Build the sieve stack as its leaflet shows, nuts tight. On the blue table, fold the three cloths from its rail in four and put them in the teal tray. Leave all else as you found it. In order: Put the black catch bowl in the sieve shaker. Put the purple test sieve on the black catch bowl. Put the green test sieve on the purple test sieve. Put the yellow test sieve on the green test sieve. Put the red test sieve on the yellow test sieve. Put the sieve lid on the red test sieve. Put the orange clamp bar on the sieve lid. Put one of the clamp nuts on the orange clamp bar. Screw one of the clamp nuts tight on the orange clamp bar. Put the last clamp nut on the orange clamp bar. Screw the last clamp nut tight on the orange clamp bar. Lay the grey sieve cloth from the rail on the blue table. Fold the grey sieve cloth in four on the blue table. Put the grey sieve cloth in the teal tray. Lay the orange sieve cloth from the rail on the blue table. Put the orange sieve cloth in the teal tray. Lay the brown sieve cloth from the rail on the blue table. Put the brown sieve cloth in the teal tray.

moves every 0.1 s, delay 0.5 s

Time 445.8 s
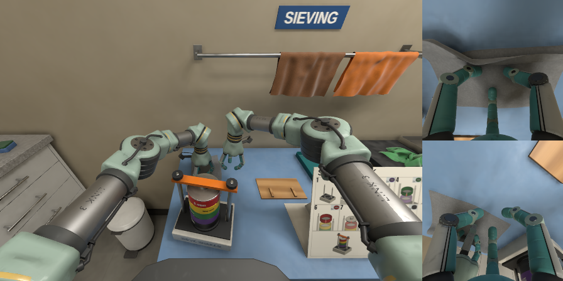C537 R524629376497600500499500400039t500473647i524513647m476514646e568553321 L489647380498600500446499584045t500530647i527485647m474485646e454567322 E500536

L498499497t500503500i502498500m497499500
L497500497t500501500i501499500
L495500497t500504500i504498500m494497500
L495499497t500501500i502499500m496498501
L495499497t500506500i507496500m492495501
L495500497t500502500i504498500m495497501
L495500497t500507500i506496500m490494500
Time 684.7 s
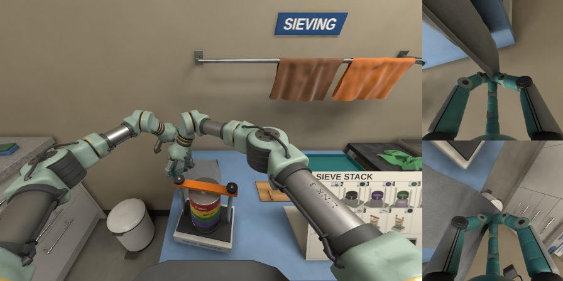C537 R461623357462590480408461501000t500490644i505504643m494505643e534561320 L461617408541574553410542510000t500510645i505496645m495497644e408572312 E500536

hold
hold
L502498499
R503498497 L502498500
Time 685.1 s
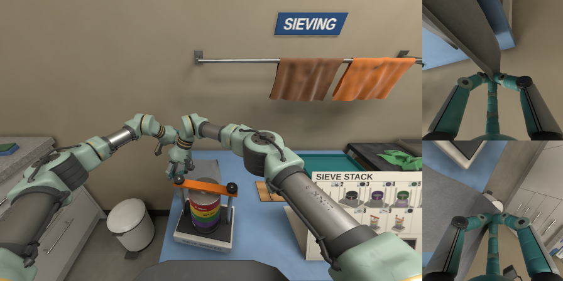C537 R461625357462590480408461501000t500490644i505504643m494505643e533562319 L461619408541574553410542510000t500510645i505496645m495497644e408573312 E500536

hold
hold
R502499497
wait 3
R505498497 L504499498
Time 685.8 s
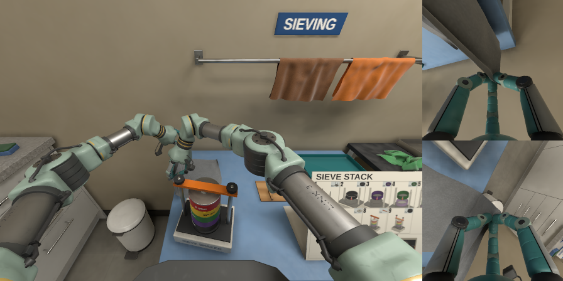C537 R461625357462590480408461501000t500490644i505504643m494505643e534561319 L462619408541574553410542510000t500510645i505496645m495497644e408573312 E500536

R508498497500500499500 L508499498
R513498497 L513499498499500500500
R517498497500500498500 L517498498
R522498497500500498500 L522498498
R525498497500500497500 L526498498499499501500
R528498497499500497500 L528498498
